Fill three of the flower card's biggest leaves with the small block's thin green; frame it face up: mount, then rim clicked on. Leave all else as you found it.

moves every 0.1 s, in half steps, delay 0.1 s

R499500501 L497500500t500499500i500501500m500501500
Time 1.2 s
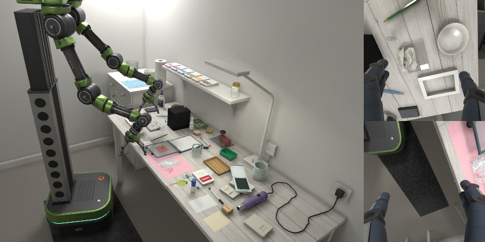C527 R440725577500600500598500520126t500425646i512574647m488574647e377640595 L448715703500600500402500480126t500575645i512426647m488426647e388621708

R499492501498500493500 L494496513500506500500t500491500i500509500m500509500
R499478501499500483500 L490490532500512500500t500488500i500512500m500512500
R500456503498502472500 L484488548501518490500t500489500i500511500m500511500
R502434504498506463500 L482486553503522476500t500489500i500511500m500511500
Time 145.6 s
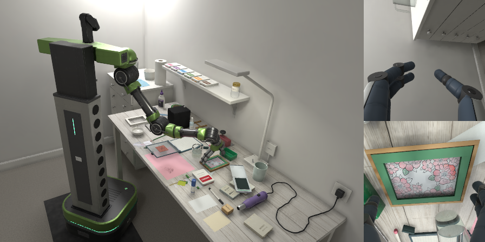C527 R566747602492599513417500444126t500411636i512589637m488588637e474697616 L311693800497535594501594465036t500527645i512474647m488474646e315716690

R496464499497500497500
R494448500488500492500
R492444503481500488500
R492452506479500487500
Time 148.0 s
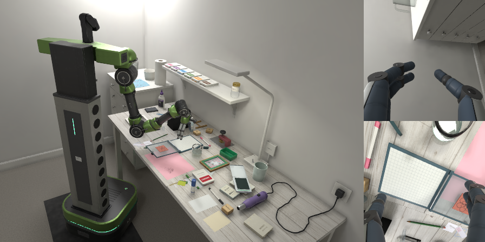C527 R517725647501600498456499410126t500420643i512580644m488580644e437716636 L311693800497535594501594465036t500527645i512474647m488474646e315716690

R400502588501470501500
R400502588501470501500
R401502589501472501500
R401500589501472501500
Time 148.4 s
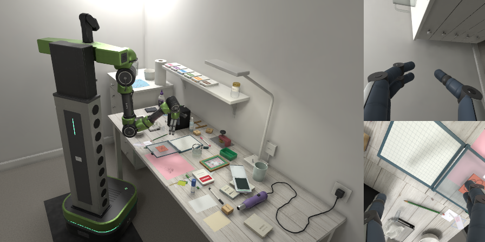C527 R499725663501600499473499404126t500420643i512580644m488580644e423717638 L311693800497535594501594465036t500527645i512474647m488474646e315716690

R401500589501472501500
R401502589501470501500
R401502589501470501500
R401502589501470501500
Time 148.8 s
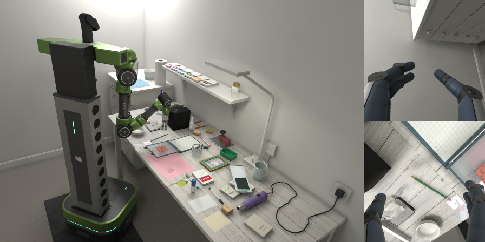C527 R482725678501600499490499400126t500420643i512580644m488580644e413717635 L311694800497535594501594465036t500527645i512474647m488474646e315716690

R401502589501472501500
R400502590503472503500
R400502590503470503500
R402502592501470501500
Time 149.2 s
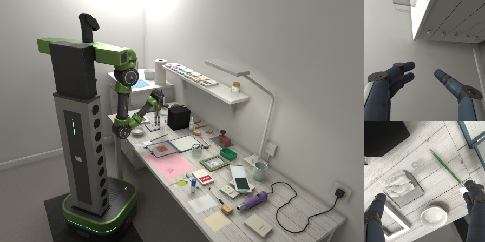C527 R465725694501600499508499400126t500420643i512580644m488579644e410717630 L311693800497535594501594465036t500527645i512474647m488474646e315716690

R402502592501470501500
R402502592501472501500
R400504593501472501500
R400508593501472501500
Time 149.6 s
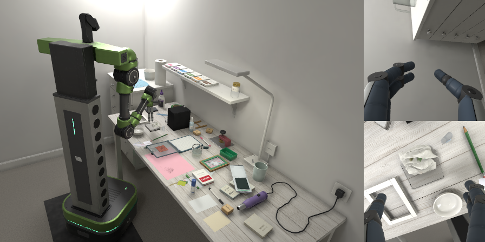C527 R448725710501600499526499403126t500420643i512580644m488579644e415717629 L311694800497535594501594465036t500527645i512474647m488474646e315716690

R400516590501470501500
R404526589503470503500
R410532583503472503500
R427534566501478501500
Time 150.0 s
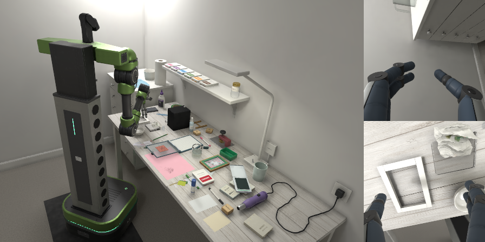C527 R431728725501600499543499410126t500420643i512580644m488579644e420718637 L311694800497535594501594465036t500527645i512474647m488474646e315716690

R446528548501484501500
R469518529501490501500
R485510514
hold
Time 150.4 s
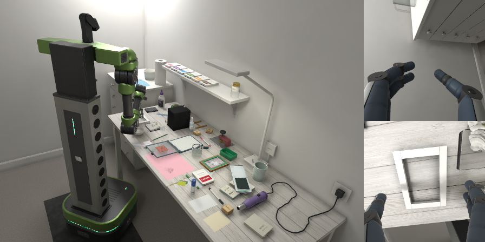C527 R422733733500600499551499414126t500420643i512580644m488579644e421717642 L311694800497535594501594465036t500527645i512474647m488474646e315716690

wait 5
R499502499
hold
hold
R496516499
R496534499
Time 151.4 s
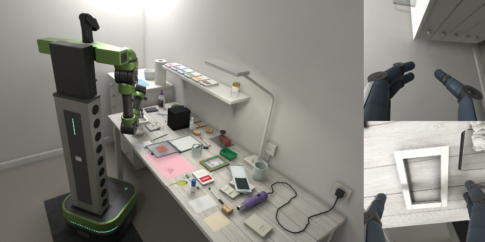C527 R422733733500600500551500414126t500420643i512580644m488579644e421717642 L311694800497535594501594465036t500527645i512474647m488474646e315716690

R494556497501498499500
R496568496
R496564496
R497552497
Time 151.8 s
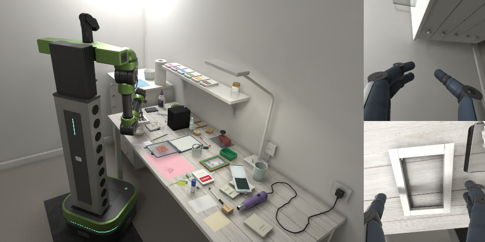C527 R422741733500600500552500415126t500420643i512580644m488579644e420718638 L311694800497535594501594465036t500527645i512474647m488474646e315716690

R496538499
R497530500
R496520499
hold
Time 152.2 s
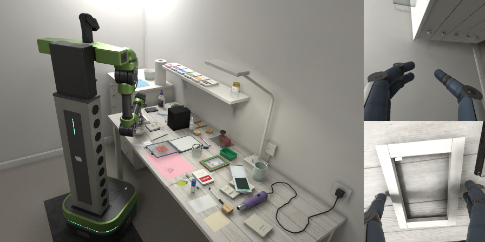C527 R421749733500600500552500415126t500420643i512580644m488579644e420718635 L311693800497535594501594465036t500527645i512474647m488474646e315716690

hold
R499500499
hold
Rt500504503i500493503m500494503
Rt500512503i500487503m500487503
Rt500509502i500493502m500493502
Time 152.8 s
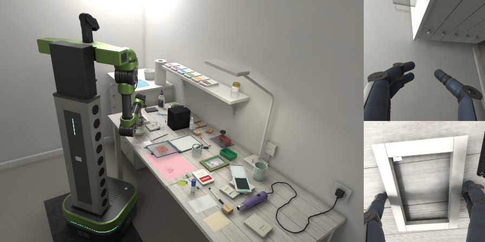C527 R421750733500600500552500415126t500420643i512580644m488579644e420717635 L311693800497535594501594465036t500527645i512474647m488474646e315716690

Rt500513505i500490504m500489504
Rt500530507i500476506m500477506
Rt500549504i500459505m500460505
Rt500554502i500457504m500457504
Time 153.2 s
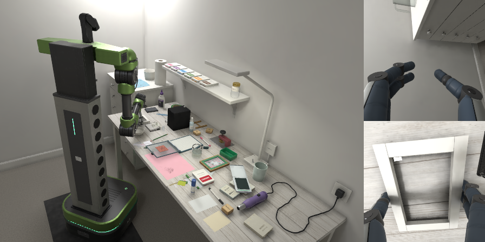C527 R422750733500600500552500415125t500429646i512571647m488571647e420717635 L311693800497535594501594465036t500527645i512474647m488474646e315716690

Rt500553501i500457503m500457503
Ri500456503
hold
Rm500456503
hold
R497500500
R497484500
R497464500
R499436499
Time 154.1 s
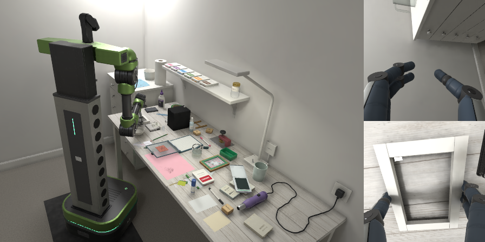C527 R421749733500600500552500415122t500431646i512570647m488570647e420718635 L311694800497535594501594465036t500527645i512474647m488474646e315716690

R497420497
R499422499
R497436500
R499462499
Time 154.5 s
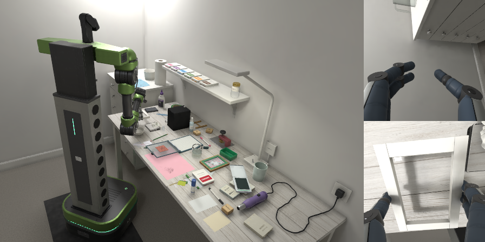C527 R421737733500600501552500415122t500431646i512570647m488570647e420718639 L311693800497535594501594466036t500527645i512474647m488474646e315716690

hold
hold
hold
hold
R497500500 B497496496
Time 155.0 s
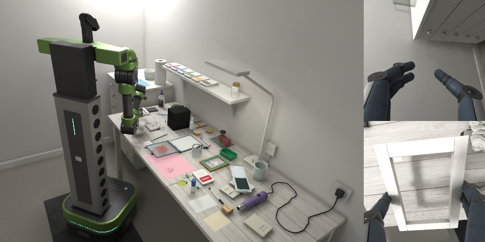C527 R422732733500600500552500415122t500431646i512570647m488570647e420717642 L311693800497535594501594465036t500527645i512474647m488474646e315716690

B491488490
B485480482
B479472475
R500500494 B473465469
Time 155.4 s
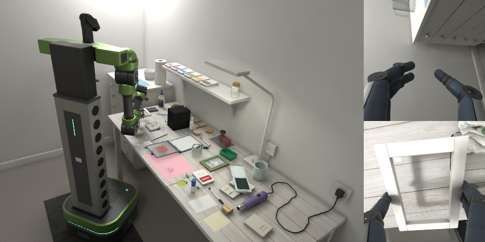C527 R425732729501600500550500414122t500431646i512570647m488570647e424717636 L316694799499535594500594465036t500527645i512474647m488474646e320716686

B468459464
B464455459
B460452455
B457449452
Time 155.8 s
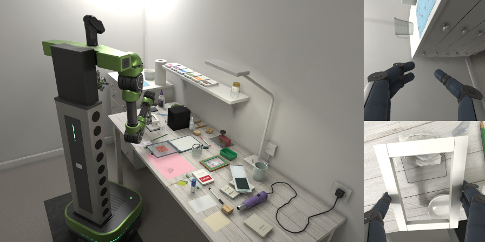C527 R447732701501600500540500408122t500431646i512570647m488570647e434717611 L347693782509535593496594466036t500527645i512474647m488474646e336716672

B456448450
B456448450
B458448452
B460449454
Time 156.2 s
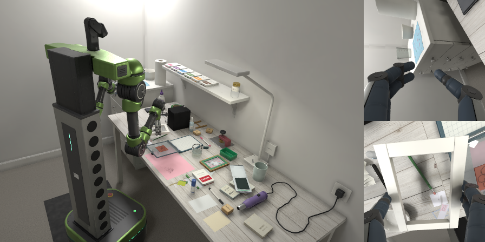C527 R469732662501600500526500404122t500431646i512570647m488570647e444717575 L382693757523534591491594467036t500527645i512474647m488474646e356716650

B464452457
B467457461
B472463467
B477470473
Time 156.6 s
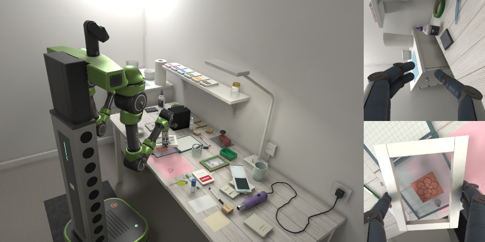C527 R485732625500600500514500401122t500431646i512570647m488570647e448717543 L411693731535534587487594468036t500527645i512474647m488474646e371716628

B483477479
B488485486
hold
hold
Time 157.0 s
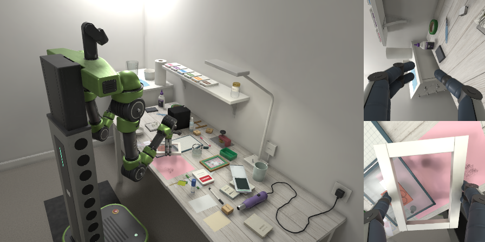C527 R491732607500600500507500400122t500431647i512570647m488570647e449717526 L423693717540534585485594469036t500527645i512474647m488474646e377716617

hold
hold
hold
hold
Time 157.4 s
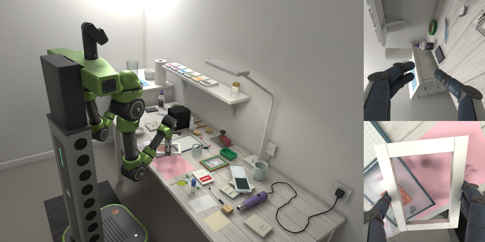C527 R491732606501600500507500400122t500431646i512570647m488570647e449717526 L424694717540535585485594469036t500527645i512474647m488474646e377716617

Rt500551502
hold
hold
R501482499500496500500
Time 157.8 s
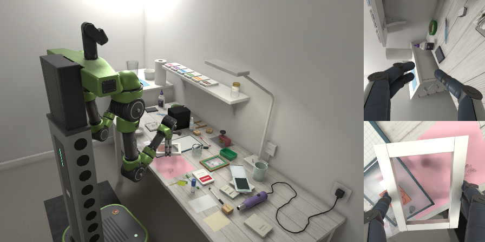C527 R491732606501600500507500400122t500431647i512570647m488570647e449717525 L424694716541535585485594469036t500527645i512474647m488474646e377716616

R511460497500494500500
R532440494500488500500
R559434491500484500500
R587450490500480500500
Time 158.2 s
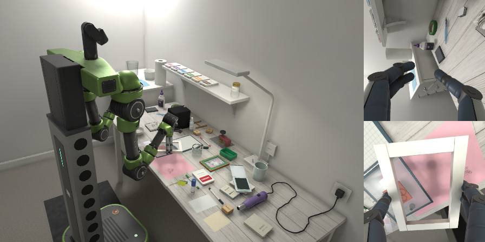C527 R493726605501600500510500401122t500431647i512570647m488570647e451717529 L424694716541535585485594469036t500527645i512474647m488474646e377716616

R608472487500480500500
R618490485500480500500
R622496483500482500500
R622498483500482500500
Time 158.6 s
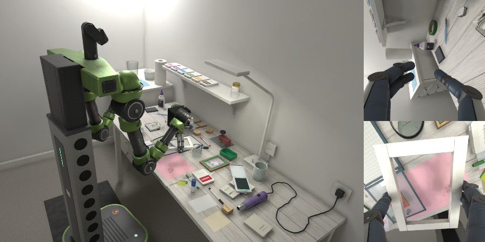C527 R510719604500600500522500403122t500431647i512570647m488570647e463714538 L424694716541535585485594469036t500527645i512474647m488474646e377716616

R622500483499482499500
R621500485500482497500
R621500485500482497500
R621500485501484499500
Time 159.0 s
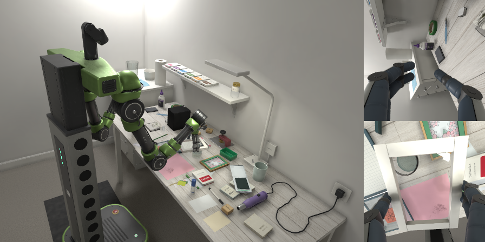C527 R532719601500600500533500406122t500431647i512570647m488570647e477709543 L424694716541535585485594469036t500527645i512474647m488474646e377716616

R621502485500484500500
R617512487500482500500
R611528487501480499500
R593554489500478497500
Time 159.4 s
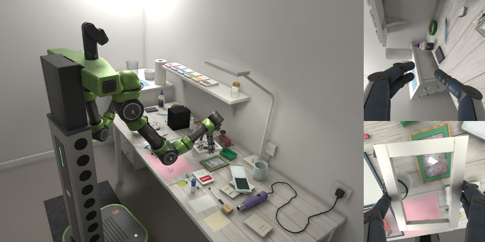C527 R554720599500600500543500410122t500431647i512570647m488570647e493701546 L424694716541535585485594469036t500527645i512474647m488474646e377716616

R570574491500480497500
R541574494500484497500
R520562496501490499500
R504536498501494499500
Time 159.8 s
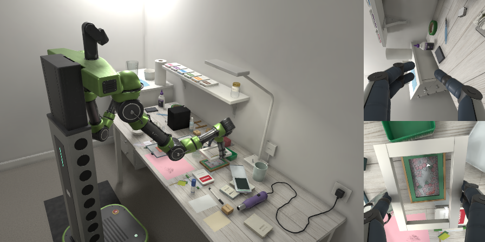C527 R568731598500600500554500416122t500431647i512570647m488570647e501695547 L424694716541535585485594469036t500527645i512474647m488474646e377716616

R500516500
hold
hold
hold
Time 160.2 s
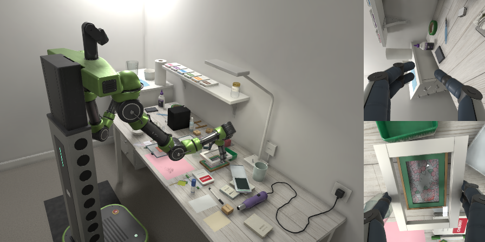C527 R569735598500600501556500417122t500431647i512570647m488570647e501695547 L424694716541535585485594469036t500527645i512474647m488474646e377716616

R493514499498500496500t500550502m500455503
R489528501497500492500
R486540501497500489500
R486544501498500490500
R490540499
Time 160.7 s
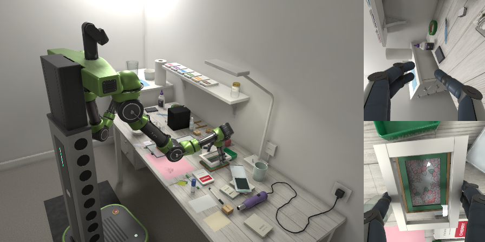C527 R568739598504600499556497417122t500431646i512570647m488570647e498697547 L424694716541535585485594469036t500527645i512474647m488474646e377716616

R496530499
R507518498500500497500
R514510496
R514504496501502501500
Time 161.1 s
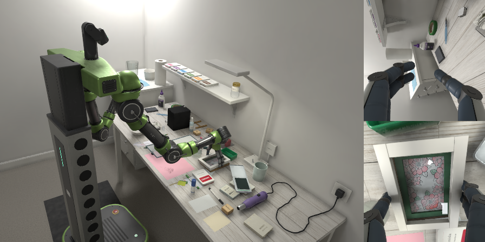C527 R567745598507600499556495417122t500431646i512570647m488570647e496699546 L424694716541535585485594469036t500527645i512474647m488474646e377716616

R508504497503502505500
R503508497505500510500
R503510497503500511500
R500514497503500508500
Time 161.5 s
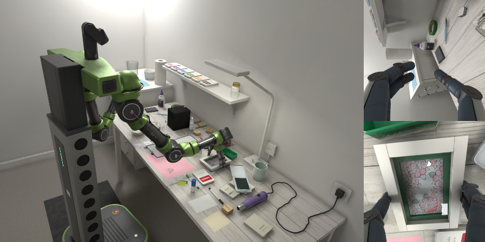C527 R569746598505600500555497417122t500431646i512570647m488569647e498698546 L424694716541535585485594469036t500527645i512474647m488474646e377716616

R499516499
R497516500
R497520500
R497526500
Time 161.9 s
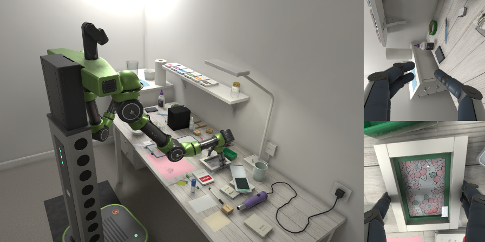C527 R569748598501600501555500417122t500431646i512570647m488570647e500696546 L424693716541535585485594469036t500527645i512474647m488474646e377716616

R497530500
R497534497t500553501i500458504m500458504
R497534497
R497534497
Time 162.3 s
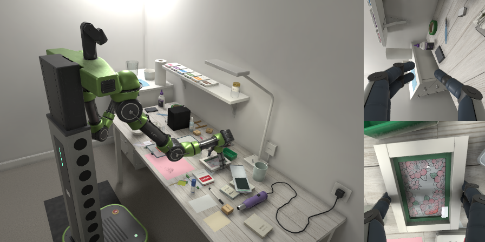C527 R569748598502600502555500417122t500431646i512570647m488570647e500696546 L423694716541534585485594469036t500527645i512474647m488474646e377716616

R497532497
R497526497
R498518496
R498510496
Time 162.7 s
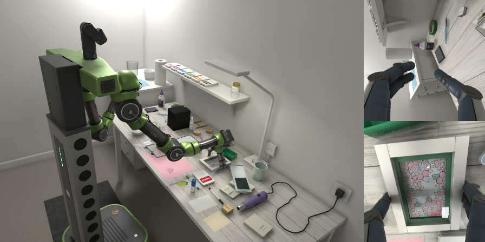C527 R569748598502600502555500417122t500432647i512571647m488571647e500696546 L423694716541534585485594469036t500527645i512474647m488474646e377716616

R497504497
R497498497
R497494497
R497492497
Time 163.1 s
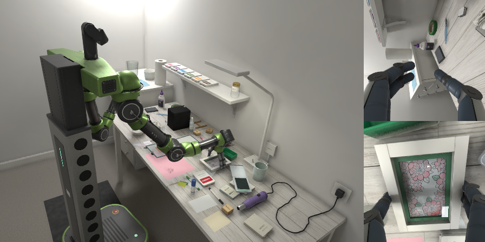C527 R569748598501600501555501417122t500432647i512571647m488571647e500696546 L424694716541535585485594469036t500527645i512474647m488474646e377716616

R497490497
R499492499500500500500
hold
hold
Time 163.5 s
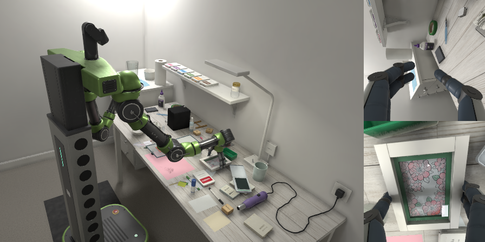C527 R569747597501600501556501417121t500432647i512571647m488571647e500697546 L424693716541535585485594469036t500527645i512474647m488474646e377716616

hold
R497504500
R497506500
R499508499
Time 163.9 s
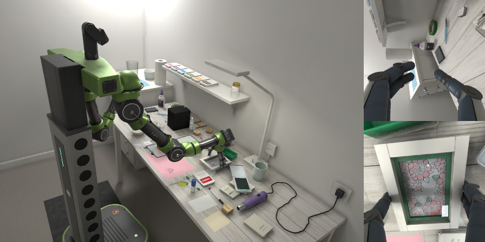C527 R569747598501600501555501417121t500432647i512571647m488571647e500696546 L424694716541535585485594469036t500527645i512474647m488474646e377716616

R499506499
R499504499
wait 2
Rt500526505i500478505m500478505
Rt500499500i500500501m500500501
Rt500499500i500501500m500501500
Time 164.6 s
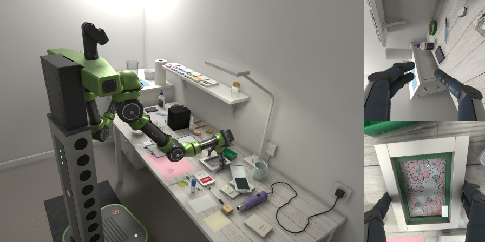C527 R569748598501600501555501417123t500431646i512571647m488571647e500696546 L424694716541535585485594469036t500527645i512474647m488474646e377716616

Rt500498500i500502500m500502500
R499502499t500498500i500502499m500503499
Rt500492498i500507497m500507497
Rt500491497i500507497m500506497
Rt500493497i500504498m500504498
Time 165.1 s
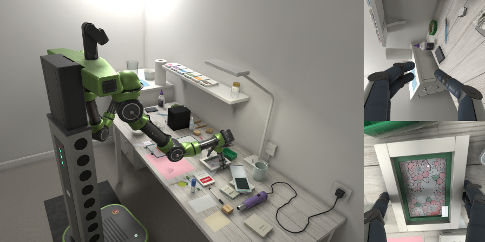C527 R569748598501600501555501417126t500424645i512577645m488577645e500696546 L424694716541535585485594469036t500527645i512474647m488474646e377716616

hold
hold
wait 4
R499492499
R499476499
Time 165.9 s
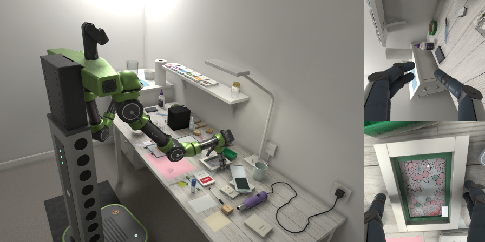C527 R569748598501600501556501417126t500419643i512579644m488580644e500696546 L424694716541535585485594469036t500527645i512474647m488474646e377716616

R499456499
R496440499
R490426493503502500500
R479412487505506497500
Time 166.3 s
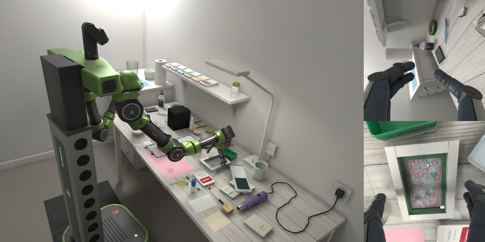C527 R569742597501600501556501417126t500419643i512579644m488580644e500696546 L424694716541535585485594469036t500527645i512474647m488474646e377716616

R471402479510508495500
R462396477512510492500
R454398470515514492500
R446406465518516489500
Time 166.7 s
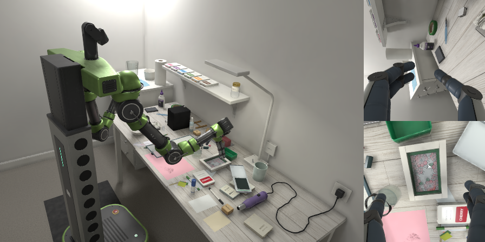C527 R565725595504600506552503415126t500419643i512579644m488580644e497699544 L424694716541535585485594469036t500527645i512474647m488474646e377716616

R434432457518516489500
R422470449515514492500
R425502449
R438520458506504500500
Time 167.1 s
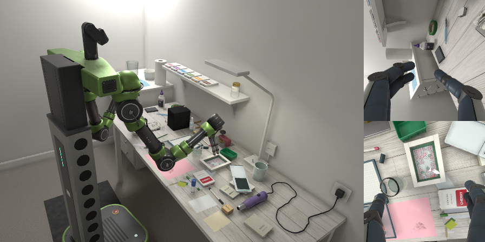C527 R553712587512598517543510410126t500419643i512579644m488580644e488706537 L424694716541535585485594469036t500527645i512474647m488474646e377716616

R459520474
hold
hold
hold
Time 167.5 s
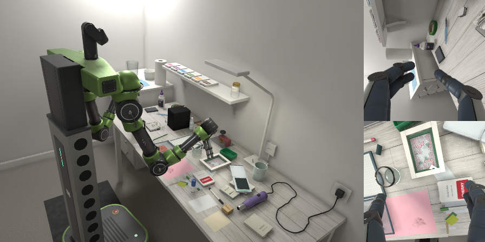C527 R546714583512597518543512410126t500419643i512579644m488580644e479711533 L424694716541535585485594469036t500527645i512474647m488474646e377716616

R499502499
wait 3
R500502497
hold
hold
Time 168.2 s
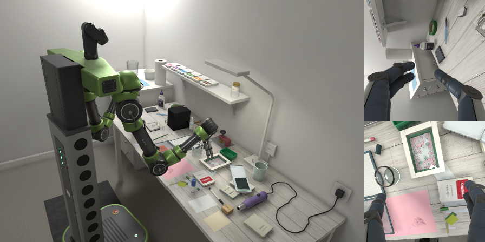C527 R546714582512598518543512410126t500419643i512579644m488580644e479711533 L424694716541535585485594469036t500527645i512474647m488474646e377716616

hold
hold
hold
hold
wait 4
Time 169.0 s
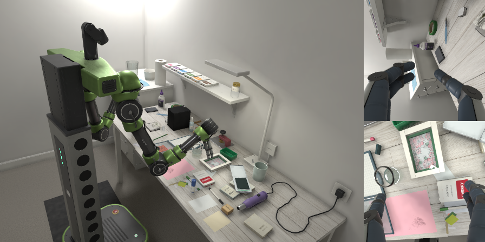C527 R546714582512598518543512410126t500419643i512579644m488580644e479711533 L424694716541535585485594469036t500527645i512474647m488474646e377716616

hold
hold
hold
hold
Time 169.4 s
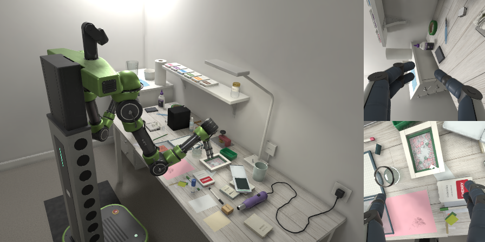C527 R546714582512598518543512410126t500419643i512579644m488580644e479711533 L424694716541535585485594469036t500527645i512474647m488474646e377716616

hold
hold
hold
hold
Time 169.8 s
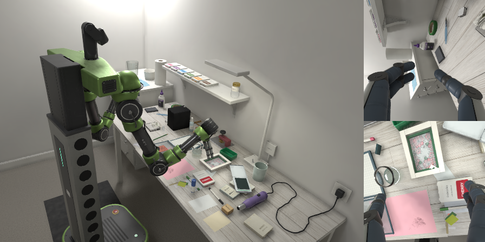C527 R546714582512598518543512410126t500419643i512579644m488580644e479711533 L424694716541535585485594469036t500527645i512474647m488474646e377716616

done
